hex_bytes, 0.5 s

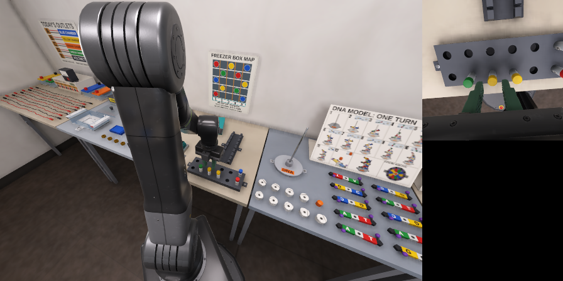R -8 556 451, 0 100 0, 91 0 -41, 31. Base. Camera 1443, 0 67 75, 100 0 0

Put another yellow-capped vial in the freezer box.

8007F4824800800800B84800800800
